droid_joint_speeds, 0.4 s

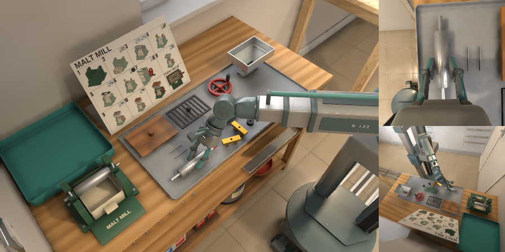R joints 51 83 55 55 28 -64 121, 530 -440 30, 54 0 -84, 0 -100 0, 31. Torso joints 616. Base. Camera 909 -20 970, -39 -46 -79, -76 65 -1

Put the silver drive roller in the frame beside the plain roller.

[-0.12, 0.16, -0.001, -0.001, -0.18, 0.02, 0.15, 1.00, 0.001, 0.000, 0.000, 0.000]
